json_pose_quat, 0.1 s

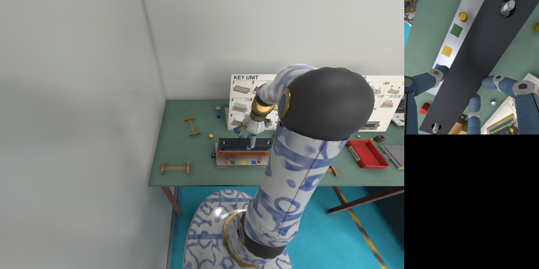R 426 -51 119, -2 6 -100, 100 -1 -2, 44, tips 0 -44 147, 17 15 143, -17 16 143. Base. Camera 16 151 688, 61 0 -79, 0 -100 0
{"arm": {"position": [0.426, -0.051, 0.119], "rotation": [0.027, -0.711, -0.703, -0.014], "gripper": 0.044, "thumb": [0.000, -0.044, 0.147], "index": [0.017, 0.015, 0.143], "middle": [-0.017, 0.016, 0.143]}, "base": [0.000, 0.000, 0.000]}

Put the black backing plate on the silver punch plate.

{"arm": {"position": [0.425, -0.051, 0.115], "rotation": [0.028, -0.711, -0.703, -0.013], "gripper": 0.029, "thumb": [0.000, -0.016, 0.138], "index": [0.016, -0.002, 0.138], "middle": [-0.015, -0.003, 0.137]}}
